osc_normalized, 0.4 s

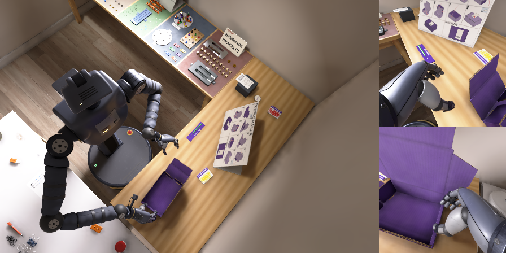R 528 -153 91, -2 48 -88, 100 6 1, 52, tips 15 13 125, 21 80 126, 4 81 126, -13 81 121, -28 83 109. L 379 190 81, 50 -22 -83, -25 -96 11, 74, tips 15 -3 125, 21 -93 126, 4 -93 126, -13 -92 122, -28 -94 108. Base. Camera 630 -170 1683, -16 33 -93, 75 65 10

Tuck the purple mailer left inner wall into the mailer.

[0.000, 0.000, 0.000, 0.000, 0.000, 0.000, -0.11, 0.000, 0.000, 0.000, 0.000, 0.000, 0.000, 0.004, -0.006, -0.004, 0.000, 0.000, 0.000, 0.000, 0.000, 0.000, 0.052, 0.018, -0.012, 0.017, -0.013, -0.001, -0.28, 0.000, -0.036, -0.001, 0.000, 0.037, 0.001, 0.000, 0.034, 0.000, 0.000, 0.033, 0.000, -0.002, 0.034, 0.002, 0.000, 0.000, 0.000]
